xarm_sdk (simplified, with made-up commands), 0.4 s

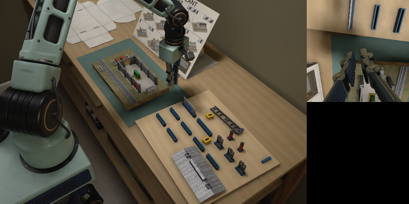R 523 126 111, 0 0 -100, -95 -30 0, 12. Base. Camera 22 -524 871, 37 58 -73, 83 -55 -2
arm.set_servo_cartesian([523.2, 126.5, 110.6, 180.0, 0.0, -72.6])
arm.set_gripper_position(74)
base.move(0.0, 0.0, 0.0)

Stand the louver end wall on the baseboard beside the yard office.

arm.set_servo_cartesian([534.3, 74.0, 106.8, 179.9, 0.2, -88.3])
